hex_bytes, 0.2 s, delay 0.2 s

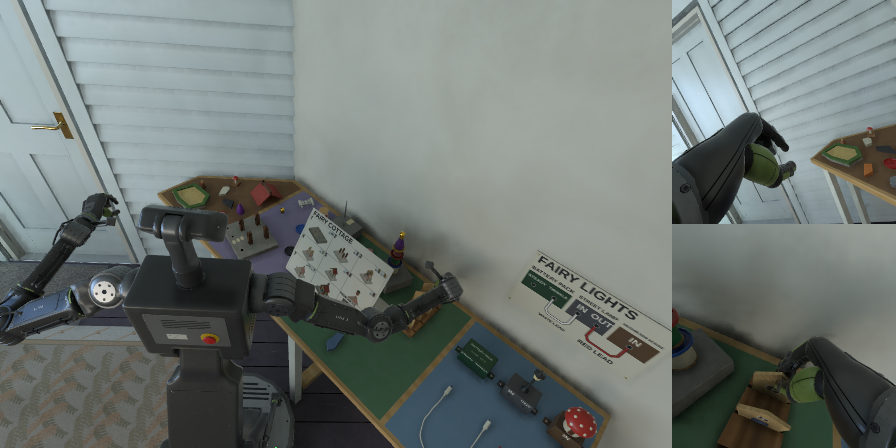R 470 1188 886, -24 94 25, 72 0 70, 0, tips 15 40 125, 24 54 126, 6 55 125, -10 41 58, -21 41 53. L -717 975 1022, 13 74 66, 26 62 -74, 7, tips 15 -31 124, 15 -63 126, 6 -43 74, -10 -40 66, -22 -39 59. Base. Camera 2102, 5 70 71, 100 -7 0

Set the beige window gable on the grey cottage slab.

88D85C68E800800800FFC8008008008008008008008008007F58137F1800800800800800800800800800EDB800800800800800800800800800800800800800800800800800800
